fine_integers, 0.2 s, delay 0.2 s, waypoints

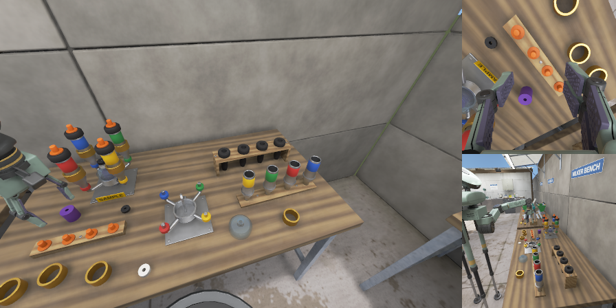R 620 341 203, 0 0 -100, -80 60 0, 66. Base. Head -17 40. Camera 237 -24 598, 73 -22 -64, -29 -96 0
62032,34117,20265,14059,-28066,54,6606,0,0,0,-2907,6977

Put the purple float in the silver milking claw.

66912,39964,14265,18425,-25521,7,6608,50,-48,-6,-2907,6977
